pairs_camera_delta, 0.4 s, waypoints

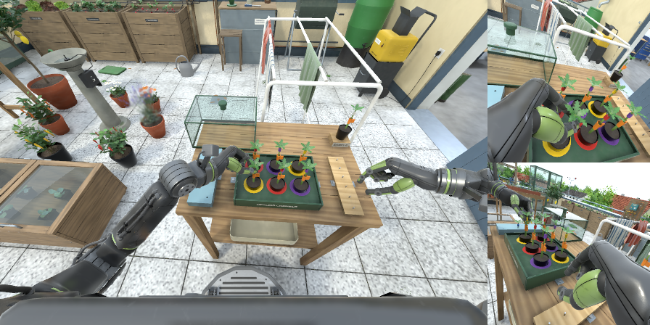R 345 65 495, -57 50 66, -53 -83 17, 10, tips 15 29 124, 15 65 125, 6 43 74, -10 40 66, -21 39 59. L 29 14 524, 83 35 43, 0 77 -63, 0, tips 16 -35 124, 16 -55 126, 6 -44 66, -10 -41 59, -22 -41 53. Base. Head 0 52. Camera 550, 0 -62 -78

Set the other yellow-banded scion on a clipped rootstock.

R: position x=+0 y=+0 z=+0 grip=-1 thumb thumb_x=+0 thumb_y=-1 thumb_z=+0 index index_x=+0 index_y=+0 index_z=+0 middle middle_x=+0 middle_y=+0 middle_z=+0 ring ring_x=+0 ring_y=+0 ring_z=+0 little little_x=+0 little_y=+0 little_z=+0 | L: position x=+0 y=+0 z=+0 grip=+2 thumb thumb_x=+0 thumb_y=+3 thumb_z=+0 index index_x=+0 index_y=-3 index_z=+0 middle middle_x=+0 middle_y=+0 middle_z=+0 ring ring_x=+0 ring_y=+0 ring_z=+0 little little_x=+0 little_y=+0 little_z=+0 | base forward=+0 left=+0 turn_left=+0.0 | head pan=+0.1 tilt=-0.1
